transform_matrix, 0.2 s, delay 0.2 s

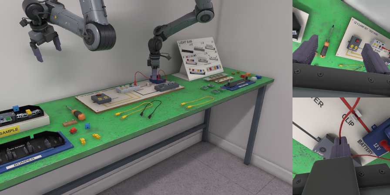R 355 -239 877, 0 0 -100, 95 -32 0, 2. L 216 367 1098, 36 -19 -91, 45 -82 35, 94. Base. Camera -950 412 1320, 84 -39 -37, -41 -91 2
right matrix: 0.320 0.948 0.001 0.355 0.948 -0.320 -0.002 -0.239 -0.002 0.002 -1.000 0.877; gripper: 0.002
left matrix: 0.818 0.450 0.357 0.216 0.535 -0.823 -0.189 0.367 0.209 0.346 -0.915 1.098; gripper: 0.094
base: 0.000 0.000 0.000

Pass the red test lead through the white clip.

right matrix: -0.137 0.991 0.000 0.380 0.991 0.137 -0.003 -0.210 -0.003 -0.001 -1.000 0.862; gripper: 0.000
left matrix: 0.818 0.450 0.357 0.216 0.535 -0.823 -0.190 0.367 0.209 0.347 -0.914 1.098
